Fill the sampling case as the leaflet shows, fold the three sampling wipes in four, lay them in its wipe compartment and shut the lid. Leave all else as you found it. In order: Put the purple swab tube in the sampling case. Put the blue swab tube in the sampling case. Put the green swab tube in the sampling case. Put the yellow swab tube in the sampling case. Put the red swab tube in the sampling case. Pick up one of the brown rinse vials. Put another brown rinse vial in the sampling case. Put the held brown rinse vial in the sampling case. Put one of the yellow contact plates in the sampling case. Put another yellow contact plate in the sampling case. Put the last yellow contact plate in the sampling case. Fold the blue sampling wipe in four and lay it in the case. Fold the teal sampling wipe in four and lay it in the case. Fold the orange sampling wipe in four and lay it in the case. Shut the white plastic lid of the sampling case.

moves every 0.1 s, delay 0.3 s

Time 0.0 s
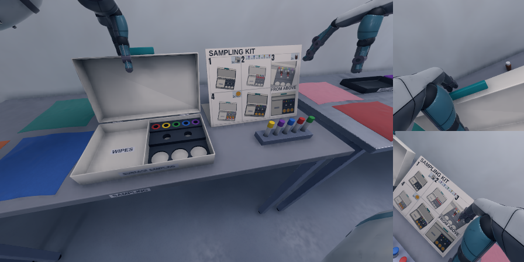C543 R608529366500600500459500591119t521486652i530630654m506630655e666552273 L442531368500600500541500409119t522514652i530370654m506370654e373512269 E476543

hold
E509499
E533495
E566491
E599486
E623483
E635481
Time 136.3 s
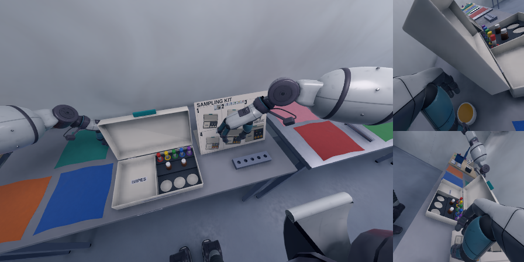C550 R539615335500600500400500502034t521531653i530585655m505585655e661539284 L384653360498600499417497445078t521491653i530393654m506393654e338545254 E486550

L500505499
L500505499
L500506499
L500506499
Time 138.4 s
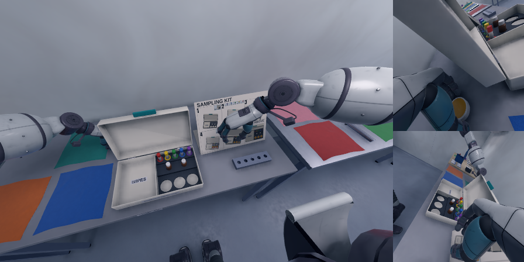C550 R539614335500600500400500502034t521531653i530585655m505585655e661539284 L384662360498600499417497445062t521483653i530401654m506400654e339549256 E486550

Lt500502500i500499500m500499500
Lt500498500i500501500m500499500
Lt501495499i500505500m500502500
Lt501491498i500507499m500504499
hold
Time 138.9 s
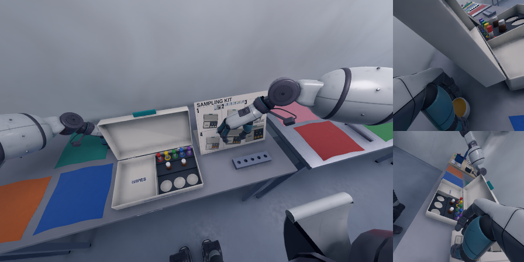C550 R539614335500600500400500502034t521531653i530585655m505585655e661539284 L384662360498600499417497445051t521478653i530407655m506406654e339549256 E486550

Lt500490499i500508499m500505500
Lm500505500
hold
Lt501489499m500504499
hold
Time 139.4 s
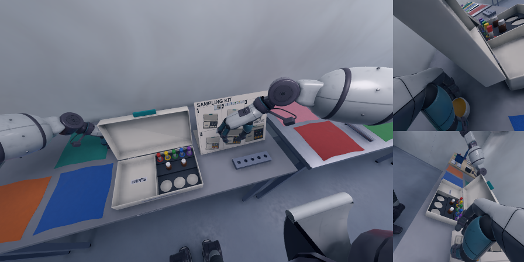C550 R539614335500600500400500502034t521531653i530585655m505585655e661539284 L384662360498600499417497445048t522477653i530409654m506408654e339549256 E486550

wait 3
L499496500
L498491500
L493484500
L487480499499499500500
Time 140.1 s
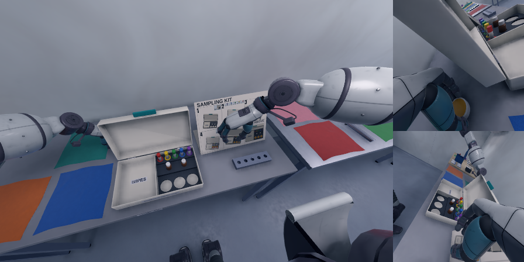C550 R539614335500600500400500502034t521531653i530585655m505585655e661539284 L384661359498600499417497445048t522477653i530409655m506408655e339548255 E486550

L475484496e495493489
L463491493500500500500e495498486
L458495491e494502483
L460493489e494500482
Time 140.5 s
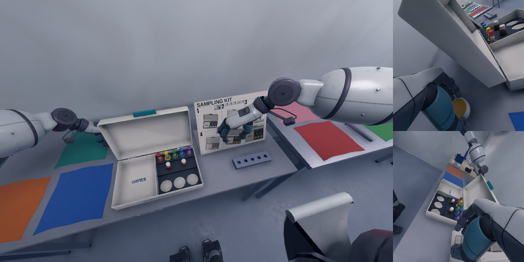C550 R539614335500600500400500502034t521531653i530585655m505585655e661539284 L378654359498600498417497444048t522477653i530409655m506408655e337545252 E486550

L467494480499501500500e493499479
L474489473500502500500e492496472
L488490465500503500500e492494467
L500491460500503501500
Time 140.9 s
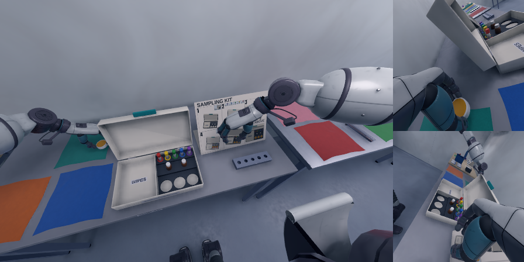C550 R539614335500600500400500502034t521531653i530585655m505585655e661539284 L361651353498600499417498445048t522477653i530409655m506408655e334545243 E486550

L508492459499504500500
L511492460499504500500
L512492461499504500500
L513492461499504499500
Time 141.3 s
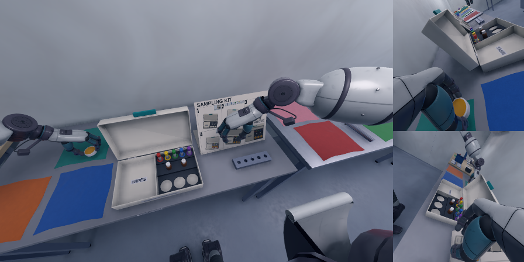C550 R539615335500600500400500502034t521531653i530585655m505585655e661539284 L359647337497600499414497449048t522477653i530409655m506408655e330544227 E486550

L513492461499503499500
L514492460499503500500
L518492462499504500500
L523493466500504499500
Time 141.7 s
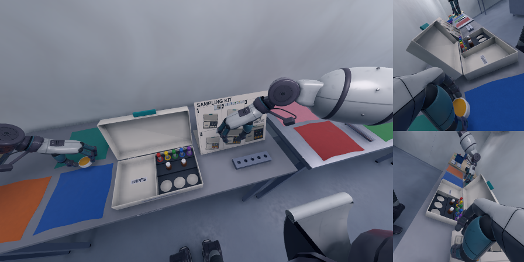C550 R539615335500600500400500502034t521531653i530585655m505585655e661539284 L364644319497600499411497454048t522477653i530409655m506408655e329544210 E486550

L530494473500504499500
L535496479499504499500
L539497487499503500500
L541498493499503500500
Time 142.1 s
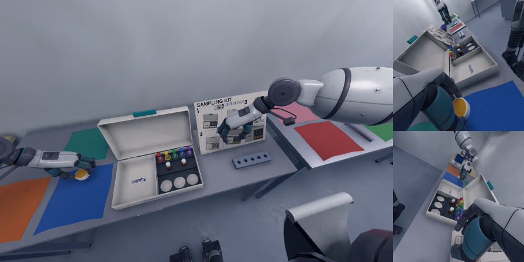C550 R539614335500600500400500502034t521531653i530585655m505585655e661539284 L374641305497600500409497459048t522477653i530409655m506408655e330544196 E486550

L542499498e498497514
L543500501500502499500e498496520
L542499502500502499500
L543501501500502499500
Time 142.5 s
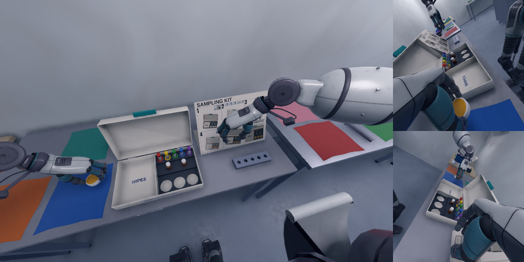C550 R539615335500600500400500502034t521531653i530585655m505585655e661539284 L392640300497600498407496463048t522477653i530409655m506408655e329544198 E486550

L543500501500503499500
L542499501
L542500502501502499500e501497532
L543500502501502499500
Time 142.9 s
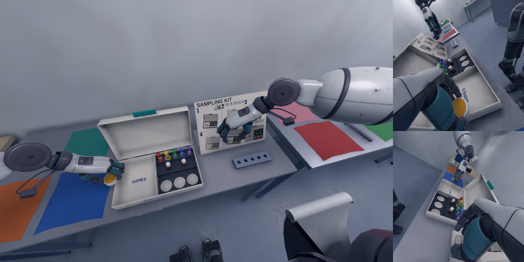C550 R539615335500600500400500502034t521531653i530585655m505585655e661539284 L411640301497600498406496466048t522477653i530409655m506408655e329543209 E486550

L543499502500502500500
L543500502500502500500
L542500501500503499500e507499541
L542500501e509499542
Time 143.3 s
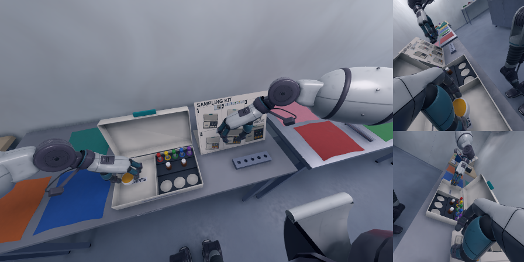C550 R539614335500600500400500502034t521531653i530585655m505585655e661539284 L429640302497600498405496469048t522477653i530409655m506408655e330542225 E486550

L543500501501502499500e511501543
L543500502501502499500
L542500502500502499500
L542500501500502500500
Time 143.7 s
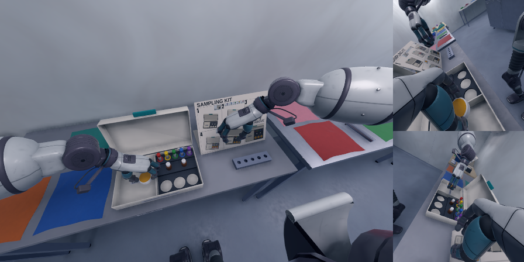C550 R539614335500600500400500502034t521531653i530585655m505585655e661539284 L448640302497600499404497472048t522477653i530409655m506408655e334542244 E486550

L541505501501502500500
L536511501501502499500e520514537
L523519500
L509524499
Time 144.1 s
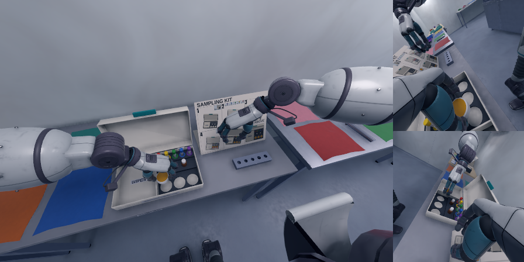C550 R539614335500600500400500502034t521531653i530585655m505585655e661539284 L466641302496600499403496475048t522477653i530409655m506408655e342546263 E486550

L502521498
L499513499
L499506500
hold
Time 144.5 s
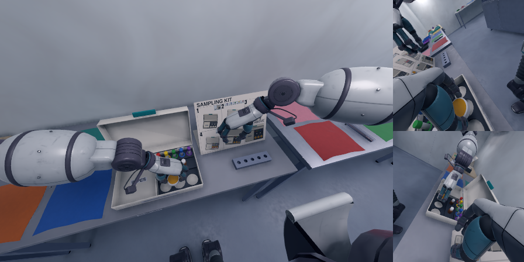C550 R539614335500600500400500502034t521531653i530585655m505585655e661539284 L473649302497600499403497476048t522477653i530409655m506408655e346553270 E486550

hold
hold
L499501500
L499502499
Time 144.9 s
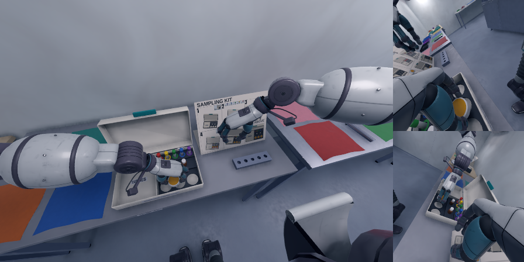C550 R539614335500600500400500502034t521531653i530585655m505585655e661539284 L473651302497600499403497476048t522477653i530409655m506408655e346554270 E486550

L498503499
L497504499
L495506499500501500500
L495508498
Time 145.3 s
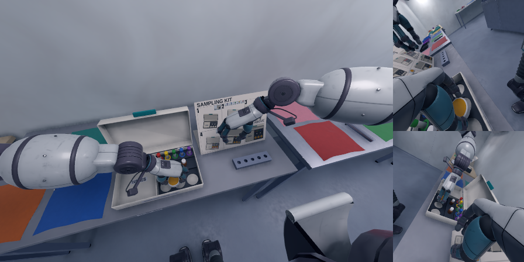C550 R539614335500600500400500502034t521531653i530585655m505585655e661539284 L472652302498600499403497476048t522477653i530409655m506408655e346555269 E486550

L495508499
L496508499
L497508499
L499507499
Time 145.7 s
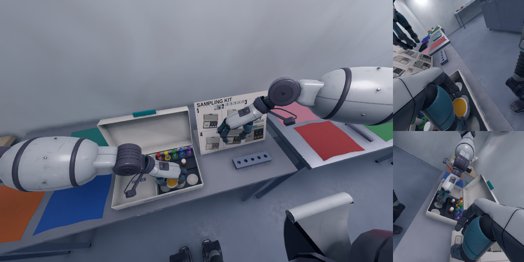C550 R539614335500600500400500502034t521531653i530585655m505585655e661539284 L470655301498600499403497477048t522477653i530409655m506408655e345556268 E486550

L500504500
L500502500
L500501500
hold
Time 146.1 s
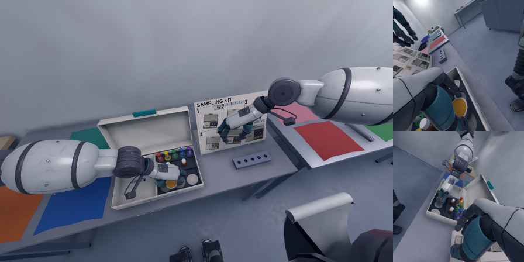C550 R539614335500600500400500502034t521531653i530585655m505585655e661539284 L470658301498600499403497477048t522477653i530409655m506408655e345557267 E486550

L500500500
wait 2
L500501500
L500502500
L500502500
L500502500
L500503500
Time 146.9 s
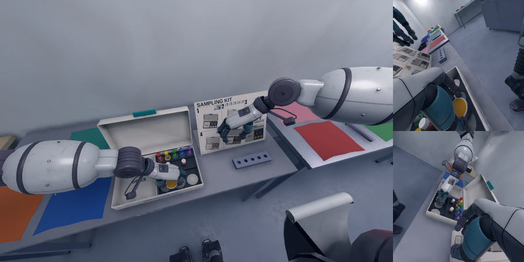C550 R539614335500600500400500502034t521531653i530585655m505585655e661539284 L470658301498600499403497477048t522477653i530409655m506408655e346558267 E486550

L500503500
L500500500
hold
Li498507499m501503499
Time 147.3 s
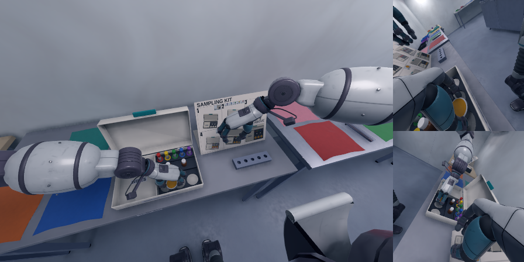C550 R539614335500600500400500502034t521531653i530585655m505585655e661539284 L470659301498600499403497477048t522477653i530409655m506409654e346558268 E486550

hold
hold
hold
Lt500492499i500505499m500503499
Lt500498500i500501500m500501500
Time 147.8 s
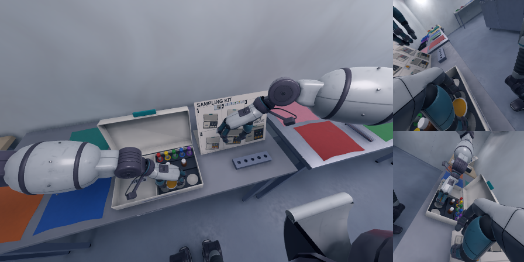C550 R539614335500600500400500502034t521531653i530585655m505585655e661539284 L470659301498600499403497477048t522478654i529409655m506408654e346558267 E486550

Lt500501500i500499500m500499500
hold
Lt500501500i500499500m500499500
Lt500501500i500499500m500499500
Lt500503500i500496500m500496500
Lt500504500i500494500m500495500
Lt500503500i500496500m500497500
Lt500501500
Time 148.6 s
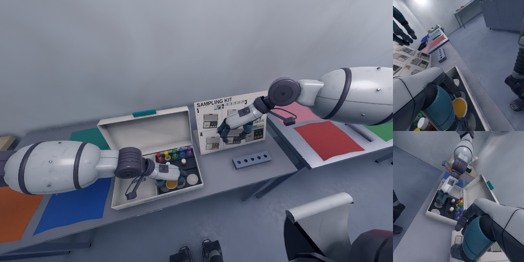C550 R539614335500600500400500502034t521531653i530585655m505585655e661539284 L470659301498600499403497477053t521480654i529407655m506406655e346558267 E486550

Lt500499500
Li501500500
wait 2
L500499500500500501500
L501499500500500503500
L501499500500500505500
L502498500499500506500
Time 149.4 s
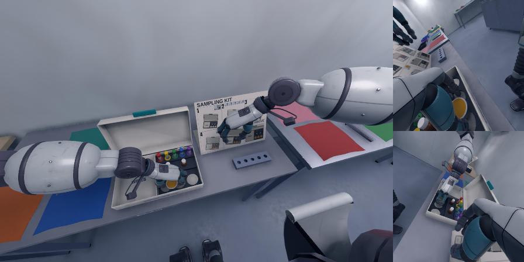C550 R539614335500600500400500502034t521531653i530585655m505585655e661539284 L470659301497600499403497477058t521481654i530403655m506403655e346558268 E486550

L503497501498500508500
L503496501498499509500
L503496501498499510500
L503497501497500510500
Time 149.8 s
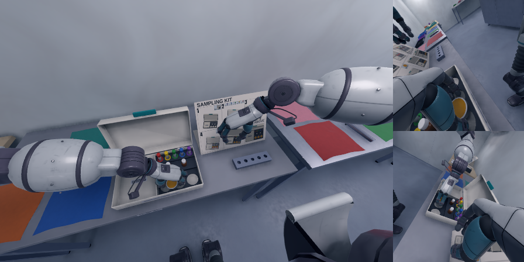C550 R539614335500600500400500502034t521531653i530585655m505585655e661539284 L470658301490599498403489477058t521481654i530403655m506403655e349558273 E486550

L504497501497500510500
L503497501497500511500
L503497501498500511500
L503497501498500510500e522491526
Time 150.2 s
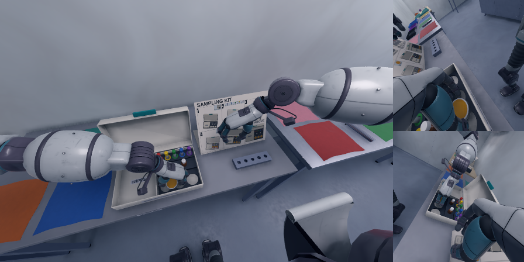C550 R539614335500600500400500502034t521531653i530585655m505585655e661539284 L470657301475597494406475477058t521481654i530403655m506403655e355556283 E486550

L504498500497500510500
L503498500497500510500
L503498501498500509500
L502498501498500507500
